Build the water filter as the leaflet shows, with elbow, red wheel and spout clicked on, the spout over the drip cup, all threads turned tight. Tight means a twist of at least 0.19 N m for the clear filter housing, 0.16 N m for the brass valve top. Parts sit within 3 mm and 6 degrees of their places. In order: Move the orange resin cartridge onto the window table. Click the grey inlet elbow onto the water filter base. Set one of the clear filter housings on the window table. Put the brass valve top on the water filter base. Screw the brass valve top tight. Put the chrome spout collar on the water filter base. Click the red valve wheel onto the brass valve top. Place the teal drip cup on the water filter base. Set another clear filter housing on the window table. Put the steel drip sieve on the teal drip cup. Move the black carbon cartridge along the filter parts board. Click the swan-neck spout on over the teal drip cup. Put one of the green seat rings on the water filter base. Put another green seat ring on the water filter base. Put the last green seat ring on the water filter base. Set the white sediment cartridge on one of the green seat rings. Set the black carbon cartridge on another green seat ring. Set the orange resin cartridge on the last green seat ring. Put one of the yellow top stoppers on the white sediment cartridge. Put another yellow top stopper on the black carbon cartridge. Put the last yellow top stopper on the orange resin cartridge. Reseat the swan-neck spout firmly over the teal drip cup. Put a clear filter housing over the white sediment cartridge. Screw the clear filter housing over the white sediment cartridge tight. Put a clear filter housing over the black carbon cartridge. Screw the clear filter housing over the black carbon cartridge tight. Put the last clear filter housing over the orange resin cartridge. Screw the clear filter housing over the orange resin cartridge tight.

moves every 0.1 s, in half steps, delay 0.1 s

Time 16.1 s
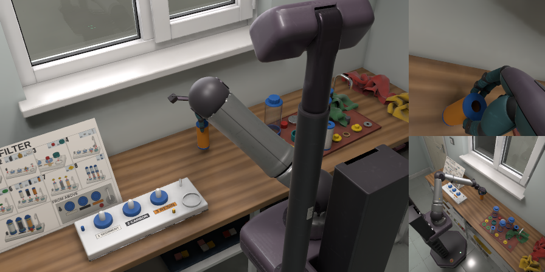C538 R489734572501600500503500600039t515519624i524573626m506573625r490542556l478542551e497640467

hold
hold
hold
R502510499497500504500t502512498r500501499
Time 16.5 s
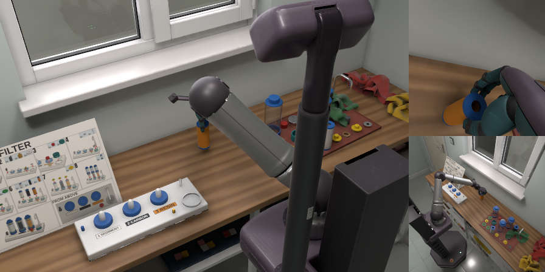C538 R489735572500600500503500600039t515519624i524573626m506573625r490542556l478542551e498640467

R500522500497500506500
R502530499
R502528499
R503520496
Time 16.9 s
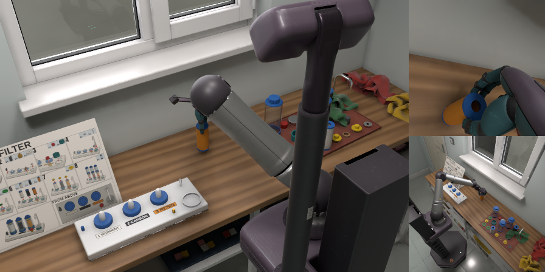C538 R489738572498600499503502600039t516519624i524573626m506573625r490543556l478542551e498640470

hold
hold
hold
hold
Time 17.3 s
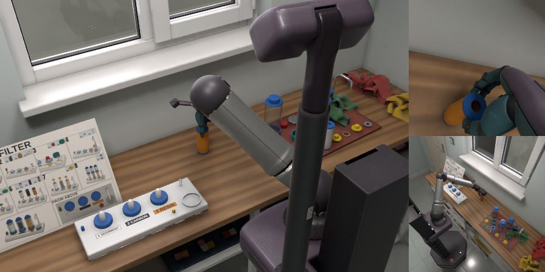C538 R489740572498600498503502600039t516519624i524573626m506573625r490543556l478542551e498641471

Rt500506499i500496499m500497499
R503496501t501500500i500499500m500499500
R503494501t500498500i500502500m500502500
R503492501t500496500i500505500m500505500
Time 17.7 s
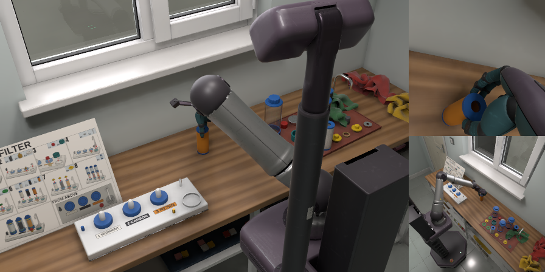C538 R489740572498600498503502600041t516517625i524573626m506573625r490543556l478542551e498641471

R502482499t499493500i500510500m500510500r500499502l500499501
R502474499m500508500r500497503l500500503
R502466499t499497500i500505500r500498506l500499504
R502466499m500501500r500499504
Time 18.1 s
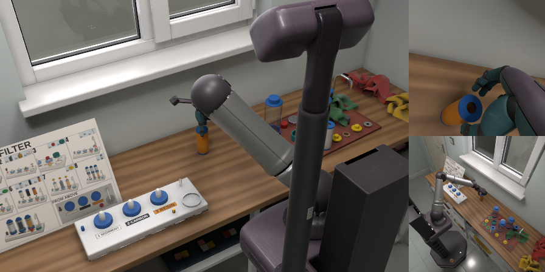C538 R489738572498600498503502600057t515511625i524583626m506582625r490541558l478541553e499640470

R503476498t500501500i500499500l501498505
Rr500500502l501498503
Rr500500502l501499503
Rr500500502
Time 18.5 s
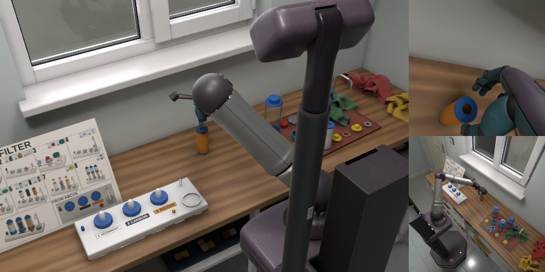C538 R489734572498600498503502600056t515511625i524582626m506582625r490540564l479539559e499638468

Rr500500502l500500502
Rr500500502
R502498499t500499500i500501500m500499500
Rt500495501i498507501m499490497
Rt500486500i495516500m498471480
Rt500480499i494520499m499465461r500500501
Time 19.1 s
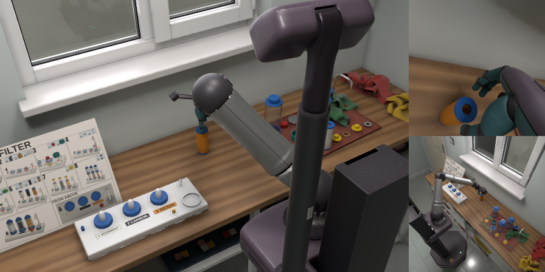C538 R489734572498600498503502600059t515506625i522590627m505569620r490540565l478539560e499638468

Rt500482498i494516497m501474456
Ri495508498
Ri497503499
Rm500499495
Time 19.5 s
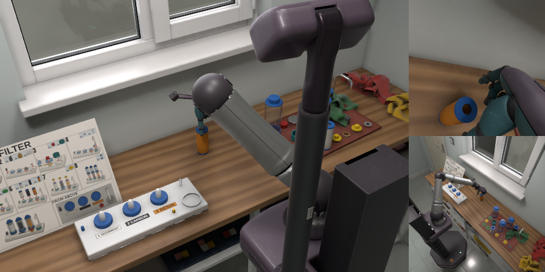C538 R489734572498600498503502600071t515488623i515606624m506544577r490540566l478539560e499638468

Rm500500498
R511492503t500516501i500489502
R526480506499504503500
R552466510500508504500t500514501i500487501
R579456515501512506500t500511500i500489500
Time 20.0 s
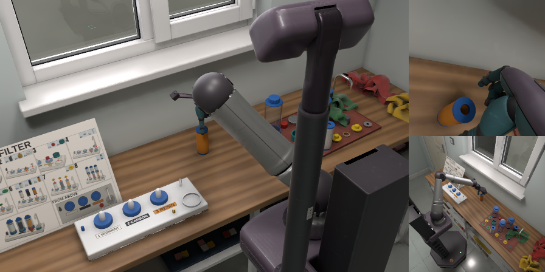C538 R490733572498600498504502600055t515500625i515597626m506544575r490540566l478539560e500637469

R602452519502516508500t500513500i500490500
R618452523500518509500t500513500i500489500
R627452525501520511500t500511500i500489500e557466521
R630454528501520511500t500508500i500489500
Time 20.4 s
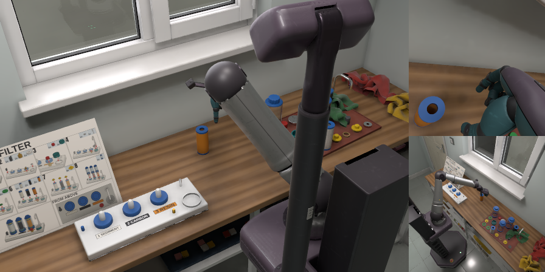C538 R505725576493600499512501599034t515514625i515584626m506544575r490540566l478539560e509631471

R632454527503520510500t500499500i500498500
R632454527503520510500t500505499i500494499m500500498r500500499l501500498
R631458525503522510500t500499500i500497500m500500499r500500501l501500500
R634462526503522510500t500505499i500493499r500500499l501500499
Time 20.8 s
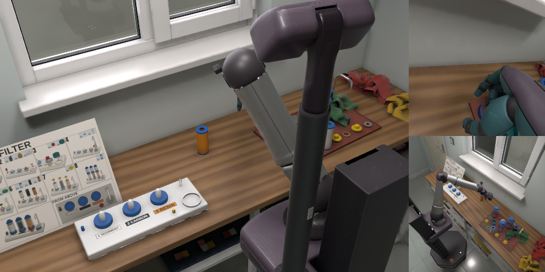C538 R529717581486599502525501597023t515521624i515574625m506544574r490540566l479539559e522624476

R634470526505522509500t500501500i500498500m500500501r500500501l500500501
R636478527505522509500t500504499i500496499r500500499l500500499
R636486527505522509500t500499500i500501500r500500501l500500501
R636490527505522509500t500503500i500497500r500500499l500500499e550506545
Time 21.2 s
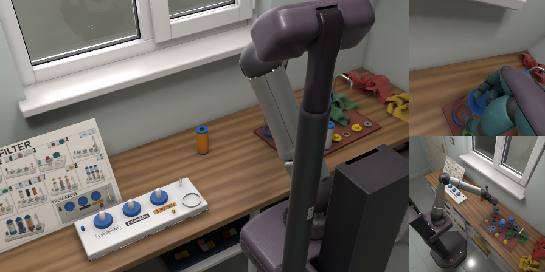C538 R549712586482598506536501593019t515523624i515570625m506543574r490540566l479539559e530623480

R636490527505522509500t500506499i500493499m500500497r500501498l500501498
R636492527505522509500t501510498i501489498r500500497l501500497
R636492527507522508500t500497501i500503501m500500501r500500501l500500501
R638492526508522509500i499507501m500500502
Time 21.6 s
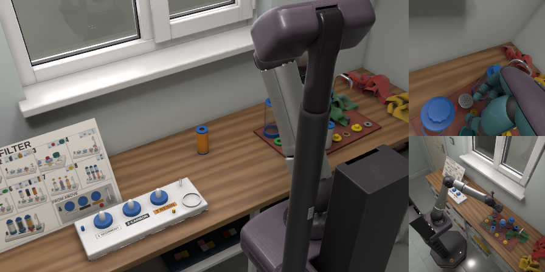C538 R572710591478597511548501588010t516529623i516564624m506543572r490541564l479540558e539624488

R635492525508522509500l500500502
R637492524507522508500m500500501
R635494525507522508500e556532551
R635496525508522507500e559536552
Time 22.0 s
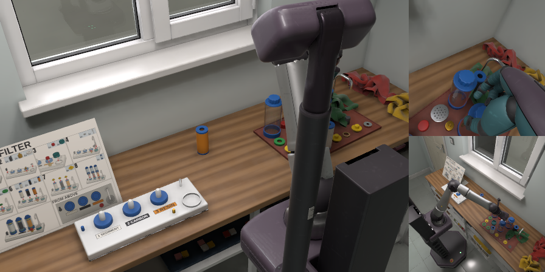C538 R596709597474595517559501581019t515523625i515571625m506543574r490540566l479539559e549627496

R633508524508522507500e563542552
R627524523508520507500e569546549
R613550522507518505500
R595578518507516505500
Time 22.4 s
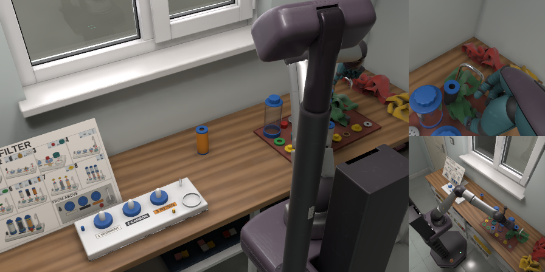C538 R618710602473593525569501573019t515523625i515571625m506543574r490540566l479539559e560634505

R571600513506512503500
R547612506504508503500
R526610501503506501500
R513598499
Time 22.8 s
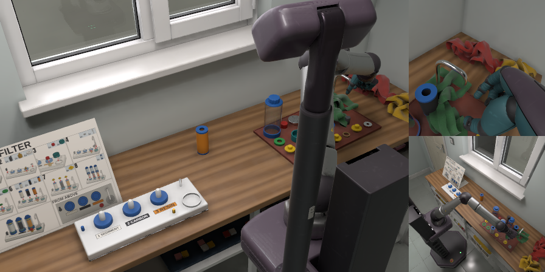C538 R632726605472592529574500567019t515523625i515571625m506543574r490540566l479539559e571643512

R505578497e526534518
R501558497e517526514
R500538496
hold
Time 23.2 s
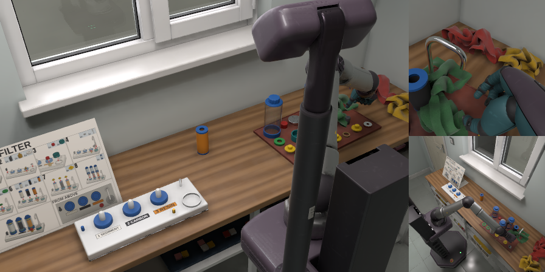C538 R634742606473591530575500566019t515523625i515571625m506543574r490540566l479539559e577650515

hold
R499500498
R499498498
hold
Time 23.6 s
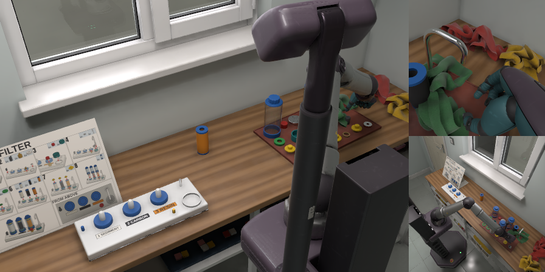C538 R634744606473591530575500566019t515523625i515571625m506543574r490540566l479539559e577650516

hold
hold
R498498497
R495496496
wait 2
R499498498
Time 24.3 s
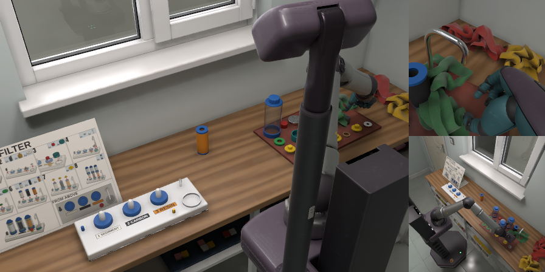C538 R634743605473591530575500566019t515523625i515571625m506543574r490540566l479539559e577650515

hold
hold
R500510496
R499520494
R499532494
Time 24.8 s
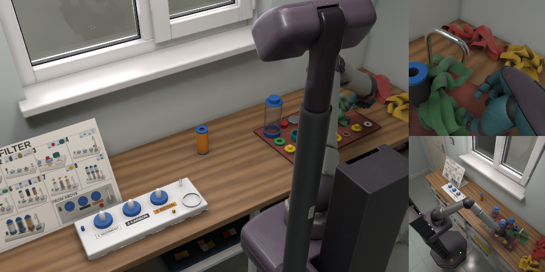C538 R634744605473591530575500566019t515523625i515571625m506543574r490540566l479539559e577650516

R498534497
R499536498
R499536498
R499538498
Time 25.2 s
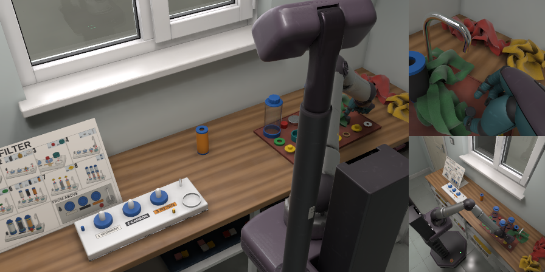C538 R634750605473591530575500566019t515523625i515571625m506543574r490540566l479539559e580652516

R501536497
R499532498
R499526498
R498516497
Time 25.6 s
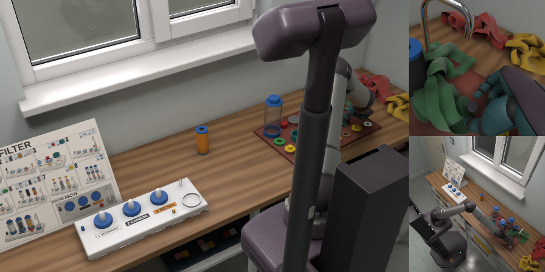C538 R634757605473591530575500566019t515523625i515571625m506543574r490540566l479539559e583655517

hold
hold
hold
Rt500507499i500496500
hold
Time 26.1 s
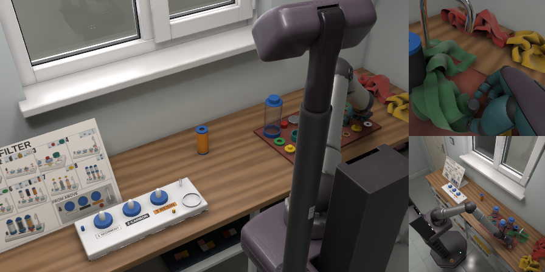C538 R634759605473591530575500566019t515523625i515571625m506543574r490540566l479539559e584656517

Rt500506500i500496500
Rt500504500i500496500
Ri500496500
Rt500504500i500496500
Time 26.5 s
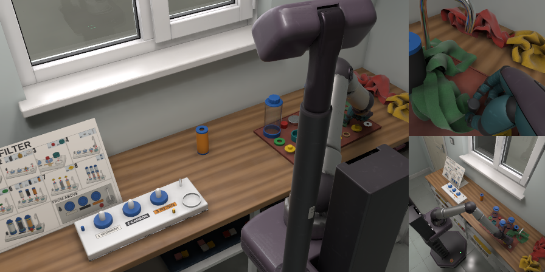C538 R634759605473591530575500566010t515529624i515567625m506543574r490540566l479539559e584656517

Ri500495500
Rt499500500i500499500
Rt500504499i501495499m500500499r500500499
Rt500509497i501491497m500500497r500500497l500500497
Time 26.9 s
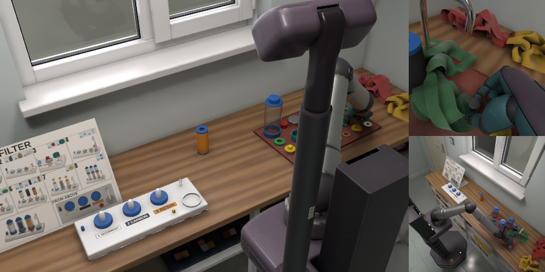C538 R634758605473591530575500566008t515531625i515564626m506543574r490540566l479539559e584656517

Rt501512496i501489496l501500497
Ri501490497m500500497r500500497
Rt501512497i502489497m500500497r500500497l501501498
Rt501511497m500500497l501500498
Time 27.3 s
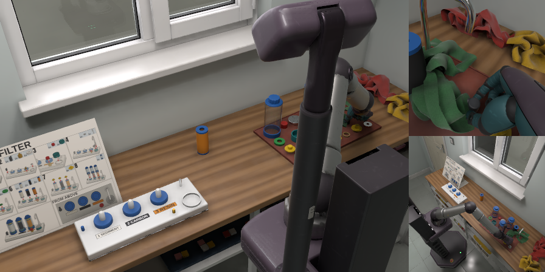C538 R634759605473591530575500566006t515532624i515563625m506543571r490540563l479539557e584656517

Rm500500497r500500497l500500498
Rm500500497r500500497l500500498
hold
R501496497m500500497r500501497l500501498
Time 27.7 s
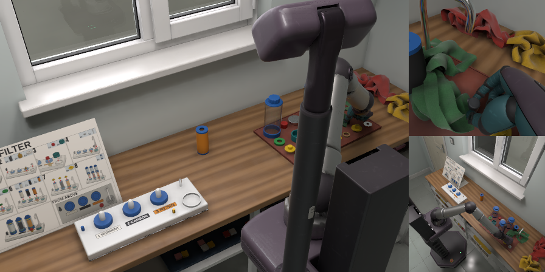C538 R634759605473591530575500566006t515533624i516563625m506544568r490540560l479540554e584656517

R502494495
R504488491
R506482485m500501498r499501499l500501499
R508474482e495482491
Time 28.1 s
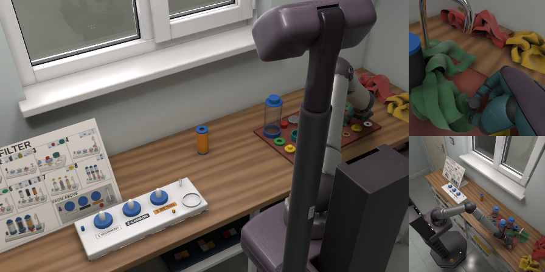C538 R634758605473591530575500566006t515533624i516563625m506544565r490541557l479541552e584656517

R509466479e491478489
R506456483m500501499r500502499l500501499e487474489
R503448489e482472489
R502430495e473468488
